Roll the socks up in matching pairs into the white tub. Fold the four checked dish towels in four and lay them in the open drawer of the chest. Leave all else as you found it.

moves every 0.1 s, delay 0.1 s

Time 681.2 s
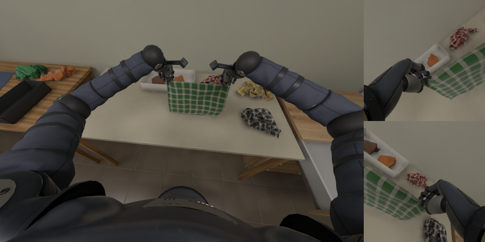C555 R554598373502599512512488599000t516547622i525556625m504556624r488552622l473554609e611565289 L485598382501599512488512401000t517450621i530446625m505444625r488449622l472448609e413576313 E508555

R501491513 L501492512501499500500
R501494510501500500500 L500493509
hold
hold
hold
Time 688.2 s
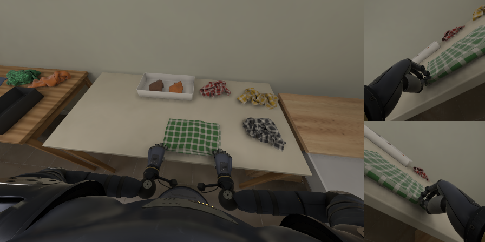C555 R547660303506582557508442581000t516547622i526556625m504556624r488552622l473554609e617606246 L477660310506582557491558419000t517450621i530446625m505444625r488450622l472448609e394610263 E508555

hold
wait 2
Rt504528483i494482492 Lt503474484
R501499500t503519490i495487495m501494497r500501500l500501500 Lt501484491i491511495m500508496r500498500l500497500
Rt501501499i497495498m501499499r500504500l500504500 L500499500t499502500i491503498m500502498r500494500l500494500
Rt501489503i501500500m500502501r500506500l500506500 Lt499513504i493497501m500498500r500492500l499493500
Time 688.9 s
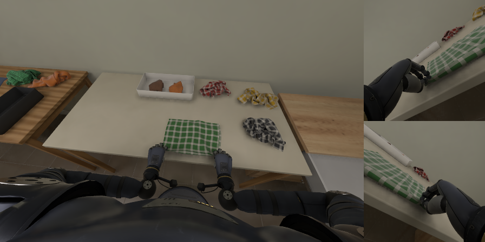C555 R547660303506582557508443581000t515547621i521558625m504556624r488553622l473555609e617606246 L477660310506582557491558419000t515450621i527445625m504444625r488449622l472447609e394611263 E508555

R500500500t500487503i499500500m500502501 Lt501516504i497497500m500498500l500494500
Rt500488503m500502501 Lt502516504i497500499
Rt500491501i499504500m500505500r500505500l500505500 Lt501512502i498496500m500496500r500496500l501495500
Rt500496500i500504500m500504500 Lt500505500i499496500r500496500
R500499500 Lt499501500m500496500
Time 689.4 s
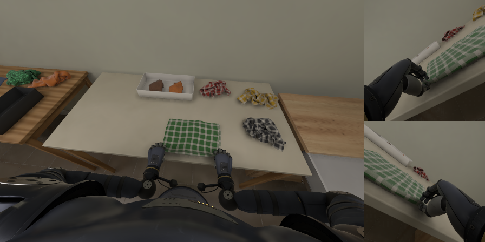C555 R547660303506582557508443581010t515533625i521558625m504559625r488559622l473561609e617606246 L477660310506582557491558419011t516467625i520441625m504441625r488441622l472439609e394611263 E508555

Li501498500
Rt500496500i500504500m500504500r500504500l500504500 L500499500t500503500i501495500m500495500r500496500l500496500
Ll500496500
Rt500497500 Li500497500m500497500
Lt500501500
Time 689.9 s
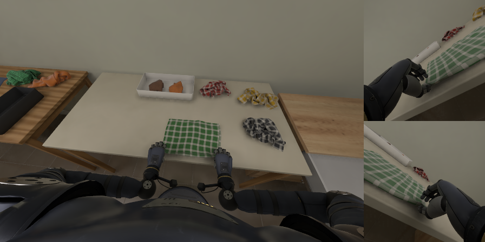C555 R547660303506582557508443581020t515529624i521564625m504564625r488565622l473567609e617606246 L477660310506582557491558419021t515471625i521435625m504435625r488435622l473433609e394610263 E508555

Li500501500m500501500
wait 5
R499497492 L499497493
R498494485 L498495486e498499497
R498492484 L498493484
R498491487 L499490487
